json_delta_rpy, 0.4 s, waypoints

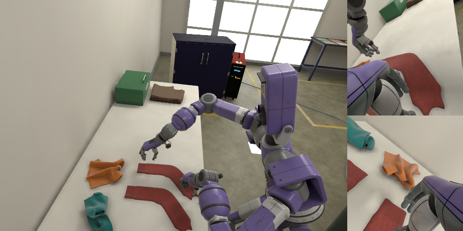R 637 -177 86, 0 0 -100, 100 5 0, 36, tips 15 21 124, 21 73 125, 4 72 125, -13 72 122. L 399 5 77, -1 0 -100, -60 80 1, 36, tips 15 -21 124, 21 -72 125, 4 -72 125, -13 -73 122. Base. Camera 531 742 991, -1 -84 -54, -99 -5 9

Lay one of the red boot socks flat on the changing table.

{"right": {"position": {"x": 27.0, "y": 9.2, "z": -71.0}, "rotation": {"roll": -0.1, "pitch": -0.2, "yaw": -0.9}, "grip": 0.37, "thumb": {"thumb_x": -0.1, "thumb_y": -0.5, "thumb_z": 0.0}, "index": {"index_x": 0.2, "index_y": -0.2, "index_z": 0.1}, "ring": {"ring_x": -0.1, "ring_y": 0.1, "ring_z": 0.1}}, "left": {"position": {"x": -9.6, "y": -36.3, "z": -61.4}, "rotation": {"roll": -0.1, "pitch": -0.4, "yaw": -1.4}, "thumb": {"thumb_x": -0.1, "thumb_y": 0.7, "thumb_z": -0.3}, "index": {"index_x": 0.1, "index_y": -0.5, "index_z": -0.2}, "middle": {"middle_x": 0.0, "middle_y": -0.1, "middle_z": -0.2}, "ring": {"ring_x": -0.3, "ring_y": -0.1, "ring_z": 0.2}}, "base": {"forward": 0.1, "left": -0.2, "turn_left": 0.0}}
